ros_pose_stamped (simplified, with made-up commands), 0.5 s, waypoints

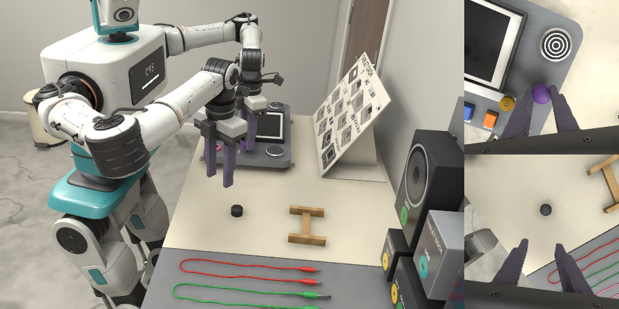R 377 -140 146, 0 0 -100, 86 -52 0, 48. L 381 144 85, 0 0 -100, 63 -78 0, 30. Base. Camera 615 -945 720, -21 83 -52, 96 26 2
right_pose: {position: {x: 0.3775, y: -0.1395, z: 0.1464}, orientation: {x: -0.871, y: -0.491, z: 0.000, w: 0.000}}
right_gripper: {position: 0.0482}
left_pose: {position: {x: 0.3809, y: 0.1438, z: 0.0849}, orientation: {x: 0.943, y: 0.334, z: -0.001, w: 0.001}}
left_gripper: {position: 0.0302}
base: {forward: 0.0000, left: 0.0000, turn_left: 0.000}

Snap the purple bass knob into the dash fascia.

right_pose: {position: {x: 0.3775, y: -0.1397, z: 0.1464}, orientation: {x: -0.869, y: -0.495, z: 0.000, w: -0.001}}
left_pose: {position: {x: 0.3812, y: 0.1440, z: 0.0737}, orientation: {x: 0.945, y: 0.328, z: -0.001, w: -0.001}}
left_gripper: {position: 0.0000}
